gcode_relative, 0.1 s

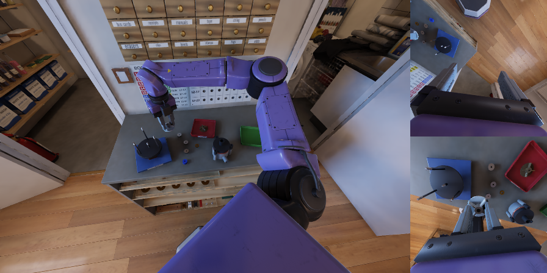R 534 -195 210, -1 -1 -100, -6 -100 1, 30. L 540 171 484, 0 0 -100, 0 100 0, 94. Base. Head -40 50. Camera 109 -49 629, 49 -41 -77, -64 -77 0

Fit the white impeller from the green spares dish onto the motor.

T1 G91 G1 X11.6 Y21.6 Z-1.0 A0.0 B0.0 C0.0 S1.3
